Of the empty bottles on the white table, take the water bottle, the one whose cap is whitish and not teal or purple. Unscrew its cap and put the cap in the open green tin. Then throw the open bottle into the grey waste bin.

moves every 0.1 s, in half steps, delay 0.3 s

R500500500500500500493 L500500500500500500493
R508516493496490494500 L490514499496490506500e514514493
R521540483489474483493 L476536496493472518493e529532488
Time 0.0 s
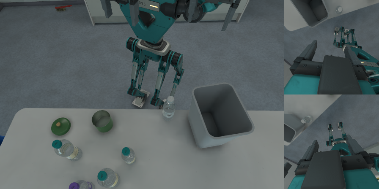C558 R480589381500600500412500548094e437548439 L547586367500600500412500548094e603554410

R534566470478456475493 L459554489492458531493e536538494
R544586461468442470493 L442562478491448541500e534536500
R547598459456432471500 L430558467493444551496e530534500
R549604455444426474493 L425552459498444556500
R551606453436428476500 L423544451500446558500
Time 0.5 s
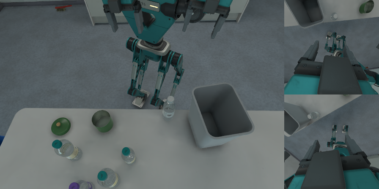C558 R486599376515598490404517524082e431551437 L540595365484598493405486526081e608559408

R549602451434432478493e448584465 L422538447504450562500
R547600451433440480500 L426536445508454564500
R549600449433450480493 L430534444512456565500e498508476
R547594451436458478500 L436532446518460565500e490500471
R545588453440464478500 L445532450522466565500e483500459
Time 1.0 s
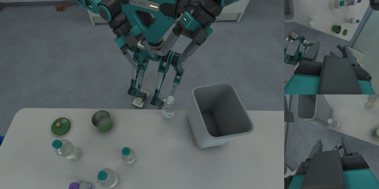C558 R499628363552577463420529448066e413570429 L520608353443578475424438480077e613567406

R537576459451472481500 L459532459522472557500e485508455
R530560470463478484500 L474528470521478545500
R517538479475488490500e509566483 L487518481514486529500
R505516490490496495500e498542496
L500504498500498502500
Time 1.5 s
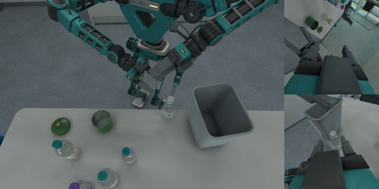C558 R511651352578541453447504415059e412597417 L505617340418544463478417448077e611569396

L500500500
hold
R500500500
R510504495
R521508487500500500493
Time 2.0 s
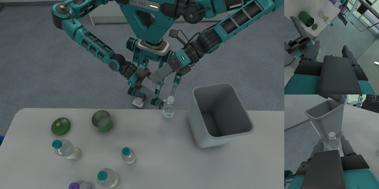C558 R512654350582534453450500413059e413605415 L504618338416538461489418444077e611571393

R535514480
R544518473500500500489
R546518473
R540516475
R531512482
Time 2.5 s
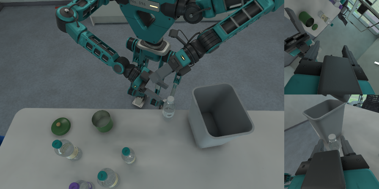C558 R518656346582534454450500413053e417607412 L504619338416538461489418444077e610571393

R521510487500500500460
R512506493500500500460
R504500498500500500461
R500500498
hold
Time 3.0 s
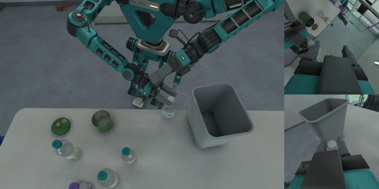C558 R527660341582534454451500413035e429609407 L504619338416538461488418444077e610571393

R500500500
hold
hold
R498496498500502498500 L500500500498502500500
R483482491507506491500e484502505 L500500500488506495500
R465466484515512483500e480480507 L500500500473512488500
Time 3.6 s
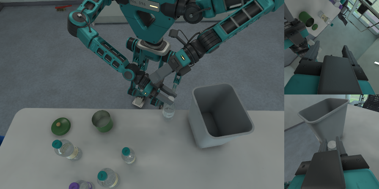C558 R527660341582534454451500413029e430609407 L504618338416538461489418444077e610571393

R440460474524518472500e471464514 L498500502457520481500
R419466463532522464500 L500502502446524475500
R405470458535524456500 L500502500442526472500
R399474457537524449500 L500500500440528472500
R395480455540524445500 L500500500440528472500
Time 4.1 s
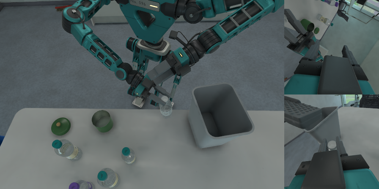C558 R517653336581528449443521421030e425606409 L504619338416538462474409469077e611572392

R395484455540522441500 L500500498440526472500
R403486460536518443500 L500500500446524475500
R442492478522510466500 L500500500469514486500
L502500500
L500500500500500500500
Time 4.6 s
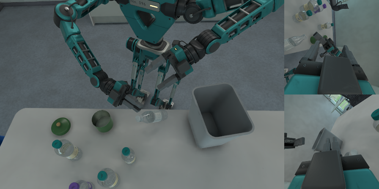C558 R489647324578508438453573450005e416604413 L504619338416538461449419530077e610571392

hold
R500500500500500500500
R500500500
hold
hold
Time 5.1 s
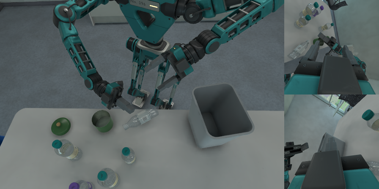C558 R485646323577505436459580456000e415605414 L504619338416538462448424539077e610571392

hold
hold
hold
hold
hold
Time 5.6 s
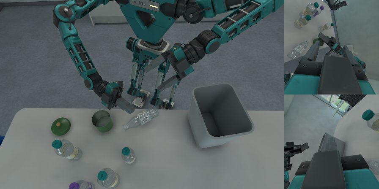C558 R485646323577505436459580456000e414605414 L504619338416538462448424538077e611572392

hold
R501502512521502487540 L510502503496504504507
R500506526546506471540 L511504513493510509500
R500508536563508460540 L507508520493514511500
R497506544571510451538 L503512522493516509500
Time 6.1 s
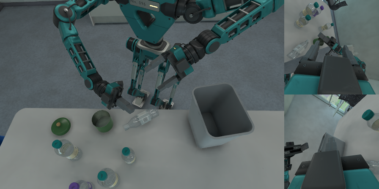C558 R485646323577505437459580456000e415605414 L504619338416538462448424538077e611572392

R495504548579514445500 L503516520490516507500
R495498552586518440500e464480532 L505520516490516505500
R493494551584518442500e464482534 L507524510490514503500e508544505
R489494547579520445500e468480534 L503524508492512499500e504544500
R489492547579522445500e472478534 L498532506493514490500e499534488
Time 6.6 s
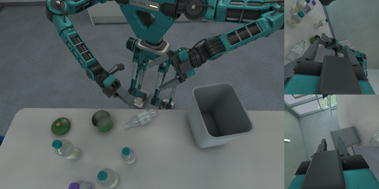C558 R484648334574514435501598522041e408601419 L506622343408528471461424551084e622599392

R489486549582526442500e470480538 L496548502493518480500e492522476
R487484547586530438500e471480540 L492562499494518468500
R485484545584532438500e473482540 L488572493495518454500
R485482543582536438500e480472537 L489572487496516446500
R483482541582538438500e486464537 L491566485498512442500
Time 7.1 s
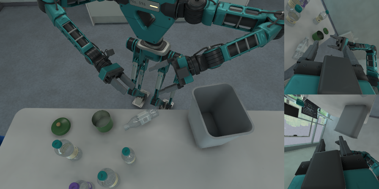C558 R481645348571526434554540574048e399595429 L506632345408535483463431562084e622609390

R482482537580540439500e494456534 L491558485498510442500
R482482533580544439500e500454532 L489556485500512442500e425508425
R484482527580546439500e502454530 L489556487500512442500
R483484523578548439500 L487554487500512444500
R483486519576552441500 L483558485502514444500
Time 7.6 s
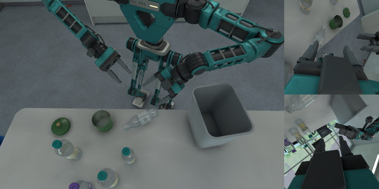C558 R476640359566538435573447543048e394586440 L502650342435576493443458570084e609614372

R485488513574554441500 L479562483502518444500
R486490507570554443500 L471566486502520446500
R488494503566554444500 L463568490505522448500
R490496499557548452500 L460562495507522457500
R492498497546540461500 L460552501510520467500
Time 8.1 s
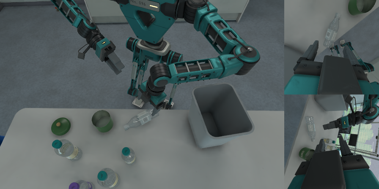C558 R472636364559549436529413460048e396573447 L497666337483599501439489579084e582614354

R496498496530526476500 L470534506509514479500
R498500496513512489500 L486514505
R502500498502502498500 L498502500500502500500
hold
hold
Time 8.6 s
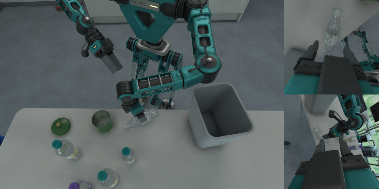C558 R470635364555556438479437425048e402565448 L488680337516598508452501588084e552618348

R500500500 L502516500500500500492
L504532502
L506546504
L506552502
L508558501
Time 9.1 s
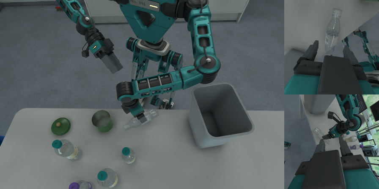C558 R470635364555556438479437425048e402565448 L489682337516598508452501588081e551619349

L508558503
L508552505
L506542504498500500500
L504532502
L502522502500500500493
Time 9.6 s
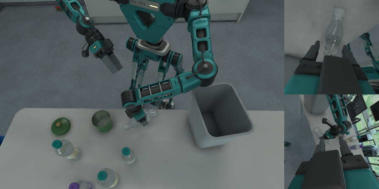C558 R470635364555556438479437425048e402565448 L490695338516598508452501588076e552625350

L502512500
L500504500500500500493
L500500500500500500493
hold
L500498500500500500493
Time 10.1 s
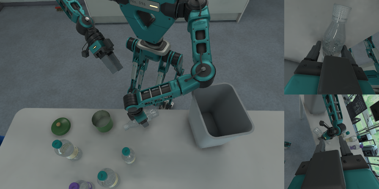C558 R470635364555556438479437425048e402565448 L491703338516598507452501588069e552629350

hold
L500500500500500500493
hold
hold
hold
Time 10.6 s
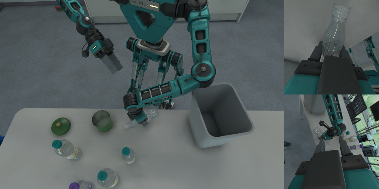C558 R470635364555556438479437425048e402565448 L491703338516598507452501588056e552629350

L500500500500500500493
hold
hold
R500500500511512487500 L497480510498502504500
R500500500524526472500 L489460521497508508500
R500500500539540457500 L482446527491516517500
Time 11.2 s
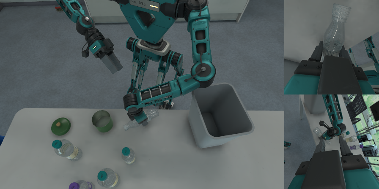C558 R470635364555556438479437425048e402565448 L491703338516598507452501588054e552629350

R498500500548550445500 L478444534486526525500
R500500500552554438500 L476452530480532531500
R500500500554556438500 L477462524476532536500
R500500498554554440500 L481466515472532536500
R500500500552554438500 L485468511468532534500
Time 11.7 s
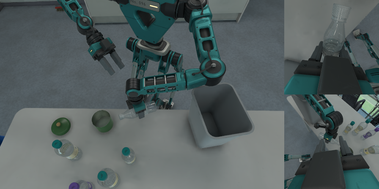C558 R470635364555556438437478425048e402565448 L487691345501600497466503594053e558624349

R500500500552556438500 L484468507468530532500
R500500500554554438500 L488468503466528532500
R500500500554554438500 L492462499464526532500
R500500500552554440500 L494456496462524531500
R500500500554554438500 L495444492458524527500
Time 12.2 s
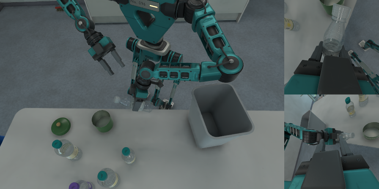C558 R470635364555556437418552475048e401566448 L482682348465590474491524597053e572622351

R500500500554556438500e486516501 L501436490456524525500
R502498500552556440500e448564505 L507426484459522523500
R498500500550552441500e436592504 L507424480463518516500
R496500500541542451500e454574505 L509434481471512512500
R498500500530530466500 L509450485480508507500
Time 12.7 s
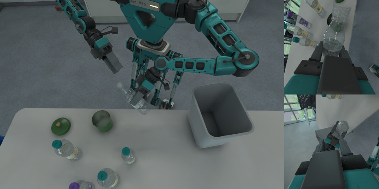C558 R470635364554556438467583545048e401566448 L482667347436563456502558581054e587622357

R502500500517516481500 L505472492
L502490496
hold
R500500500
hold
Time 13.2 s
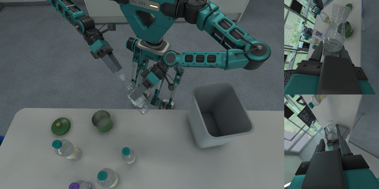C558 R470635364555556438511569572048e391581449 L484654343427549452503573568054e596618362

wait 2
L493494511500500502500
L487488521500502504500
L485484523
L487484519
L487486513
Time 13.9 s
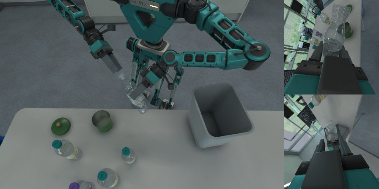C558 R470635364555556438510569571048e391581449 L483653344427548452503573568054e596618362

R500500500500500500460 L491492509
R500500500500500500460 L496496506
R500500500500500500460 L498498502
R500500500500500500464
hold
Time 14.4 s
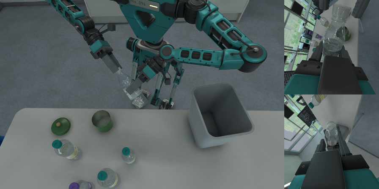C558 R470635364555556438510569571040e391581449 L480650348426548452503573568054e592618359

hold
R500500500496498502500
R500500500485486515500
R500500500472472532500
R500500500455456551500
R502500500442442566500e504492500
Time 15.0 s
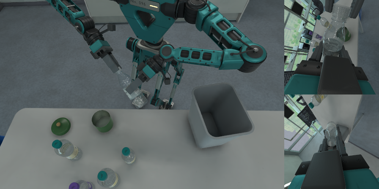C558 R470635364555556438510570571030e391581449 L480649348426547452502573568054e592618359

R500498498437436572500e502498498
R500498498437434574500 L500500500
R500500498437434574500e498502500
R500500498435434572500
R500498498435434572500 L500500500
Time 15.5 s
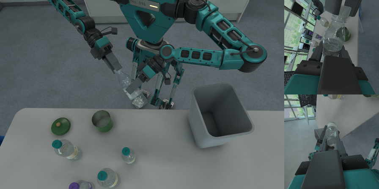C558 R470635364555556437447581526030e392580449 L480649348426547452503573568054e592618359

R500498500435436572500e500502500
R500498500435434574500e498504500
R500500498437434572500
R500500498435434572500e498506500
R500500500435434574500
